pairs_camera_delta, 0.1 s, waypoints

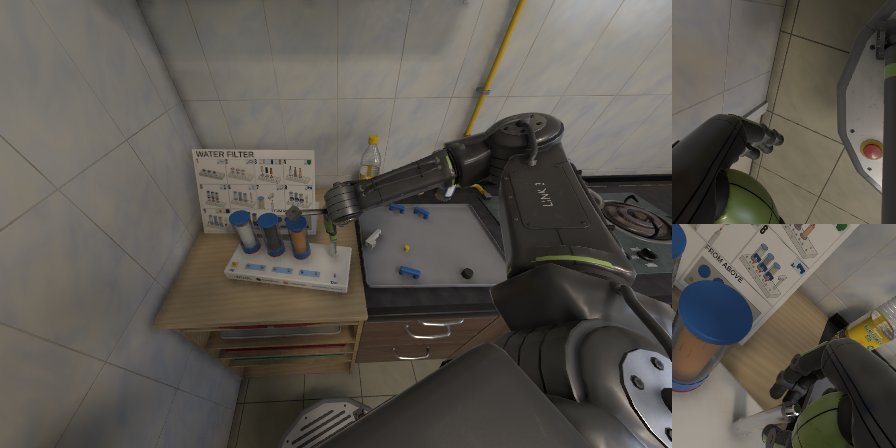R -11 29 646, 2 71 70, -13 -70 71, 22, tips 15 29 124, 24 66 125, 6 66 126, -10 40 63, -21 39 58. L -236 805 545, 54 84 1, 69 -43 -58, 96, tips 15 12 123, 21 -106 124, 4 -106 125, -13 -107 122, -28 -104 102. Base. Head -25 45. Camera 1447, 0 -71 -71

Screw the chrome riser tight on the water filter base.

R: position x=+1 y=+0 z=-1 rotation rx=-0.4 ry=-10.5 rz=-10.0 grip=-1 thumb thumb_x=+0 thumb_y=+0 thumb_z=+0 index index_x=+0 index_y=-1 index_z=+0 middle middle_x=+0 middle_y=+0 middle_z=+0 ring ring_x=+0 ring_y=+0 ring_z=+1 little little_x=+0 little_y=+0 little_z=+1 | L: position x=+0 y=+0 z=+1 | base forward=+0 left=+0 turn_left=+0.0 | head pan=+0.1 tilt=+0.0
